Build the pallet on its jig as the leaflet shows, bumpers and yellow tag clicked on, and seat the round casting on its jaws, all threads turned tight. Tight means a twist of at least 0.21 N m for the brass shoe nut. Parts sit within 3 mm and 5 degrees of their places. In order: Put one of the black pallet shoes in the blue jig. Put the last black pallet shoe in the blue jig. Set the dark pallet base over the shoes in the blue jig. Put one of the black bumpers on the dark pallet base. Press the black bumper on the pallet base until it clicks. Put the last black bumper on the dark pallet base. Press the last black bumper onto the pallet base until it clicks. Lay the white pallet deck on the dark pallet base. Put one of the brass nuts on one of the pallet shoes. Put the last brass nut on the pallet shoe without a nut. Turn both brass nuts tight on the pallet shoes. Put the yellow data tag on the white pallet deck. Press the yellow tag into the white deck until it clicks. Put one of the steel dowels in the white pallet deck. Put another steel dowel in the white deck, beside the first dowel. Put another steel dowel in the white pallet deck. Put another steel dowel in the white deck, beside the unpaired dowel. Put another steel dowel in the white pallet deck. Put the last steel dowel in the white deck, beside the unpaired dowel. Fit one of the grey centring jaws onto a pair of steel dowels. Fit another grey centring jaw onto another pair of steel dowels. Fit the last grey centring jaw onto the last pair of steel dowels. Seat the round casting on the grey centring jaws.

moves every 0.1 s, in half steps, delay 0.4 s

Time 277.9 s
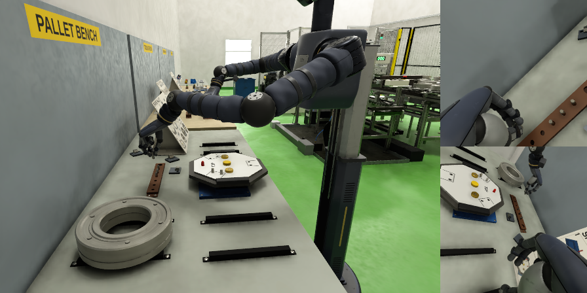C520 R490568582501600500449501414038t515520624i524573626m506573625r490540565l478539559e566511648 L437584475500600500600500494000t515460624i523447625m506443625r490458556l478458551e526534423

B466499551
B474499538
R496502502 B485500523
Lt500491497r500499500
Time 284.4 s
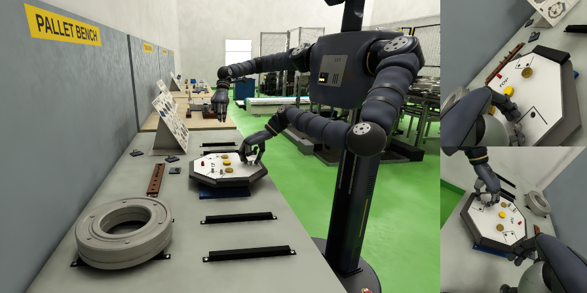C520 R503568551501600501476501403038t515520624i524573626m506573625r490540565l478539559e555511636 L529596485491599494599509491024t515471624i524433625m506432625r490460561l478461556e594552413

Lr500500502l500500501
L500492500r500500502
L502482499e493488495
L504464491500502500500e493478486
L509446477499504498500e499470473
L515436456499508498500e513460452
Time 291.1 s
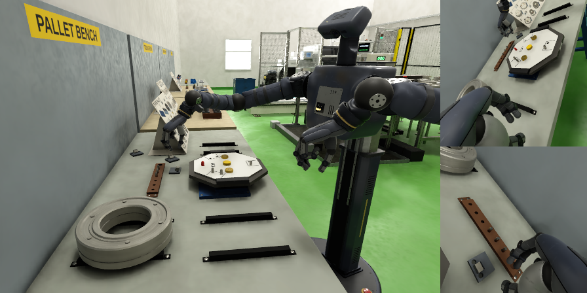C520 R447591515502600500410501456025t515527624i524567625m506567625r490540566l479539560e521556586 L559568407500600500583500445023t515472624i524434625m507434625r490460566l479461560e655533380

R492512497
hold
R500502500
hold
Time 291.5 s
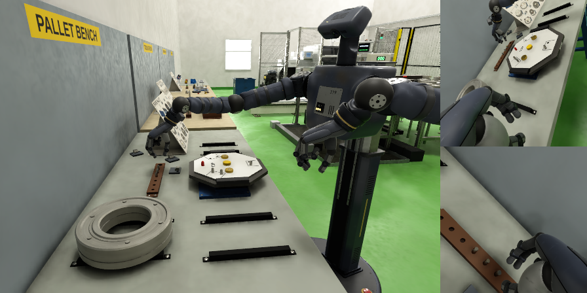C520 R434596507501600500404501473025t515527624i524567625m506567625r490540566l479539560e518554566 L559568407500600500583500445023t515472624i524434625m507434625r490460566l479461560e655533380

hold
R500508500
R501516502
R501530502502500499500
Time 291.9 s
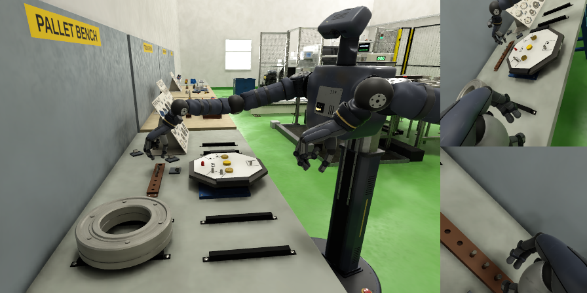C520 R433598506500600500403500474025t515527624i524567625m506567625r490540566l479539560e518555565 L559568407500600500583500445023t515472624i524434625m507434625r490460566l479461560e655533380

R498538501
R498538501
R500532500
R500520500
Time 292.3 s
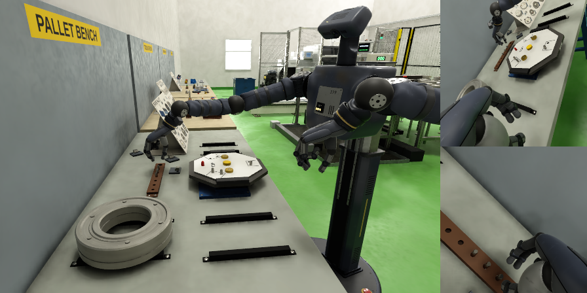C520 R433600506500600500404500474025t515527624i524567625m506567625r490540566l479539560e518555565 L559568407500600500583500445023t515472624i524434625m507434625r490460566l479461560e655533380

R500510500
hold
hold
Rt500505500i500496500m500496500
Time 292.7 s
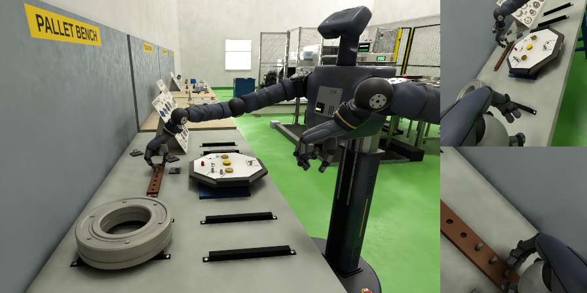C520 R433608506500600501403500474025t515527624i524567625m506567625r490540566l479539560e519558563 L559568407500600500583500445023t515472624i524434625m507434625r490460566l479461560e655533380

Rt500506500i500495500m500495500
Ri500495500m500495500
Rt500505500i500495500m500495500
Rt500504500i500495500m500495500
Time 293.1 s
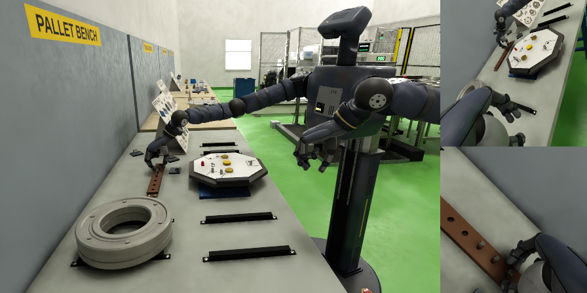C520 R433609506500600501403500474025t515527624i524567625m506567625r490540566l479539560e519559563 L559568407500600500583500445023t515472624i524434625m507434625r490460566l479461560e655533380

Rt500504500i500495500m500495500
Rt500505500i500495500m500495500
Rt500505500i500495500m500495500
Rt500505500i500494500m500495500
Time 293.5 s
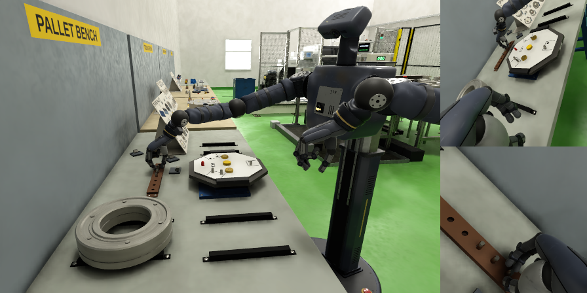C520 R433609506500600501403500474012t515533625i524561625m506560625r490540566l479539560e519559563 L559568407500600500583500445023t515472624i524434625m507434625r490460566l479461560e655533380

Rt500503499i500498499m500499499
Rt500507497i499497498m500498498r500500498l500500499
Rt501512495i498496497m500497497r500500497l500500497
Rt501511496m500496498l501500497
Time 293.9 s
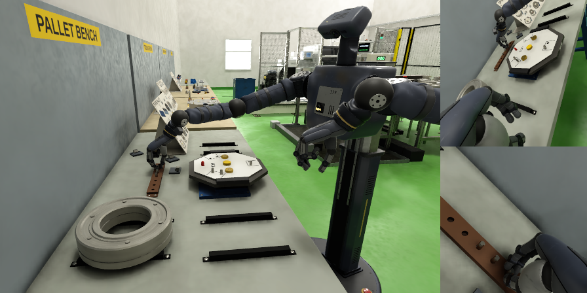C520 R433609506500600500403500474003t515537625i524555626m506555626r490540566l479539560e519559563 L559568407500600500583500445023t515472624i524434625m507434625r490460566l479461560e655533380

Rr500500497
Rt501509497r500500497l501501497
hold
Rr500500497
